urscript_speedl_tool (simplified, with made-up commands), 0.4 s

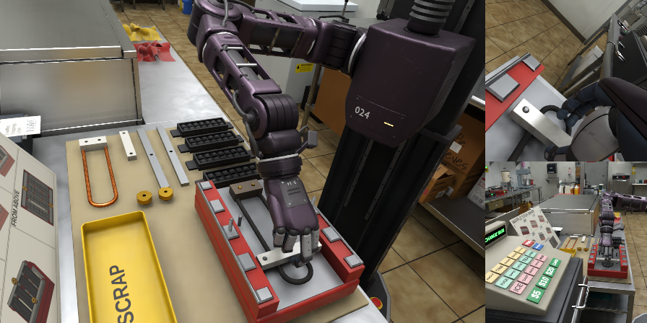R 120 399 328, 1 100 -4, 42 -4 -91, 31, tips 13 18 104, 20 61 106, 5 62 105, -8 33 55, -18 33 50. Base. Camera 484, 7 60 80, 99 -11 0

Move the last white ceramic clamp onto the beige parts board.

speedl(in_tool([0.002, -0.002, 0.021, 0.00, 0.00, 0.00]), a=5)
rq_move(156)
set_thumb([0.000, 0.000, 0.000])
set_index([0.000, 0.000, 0.000])
set_middle([0.000, 0.000, 0.000])
set_ring([0.000, 0.000, 0.000])
set_little([0.000, 0.000, 0.000])
set_base([0.000, 0.000, 0.000])
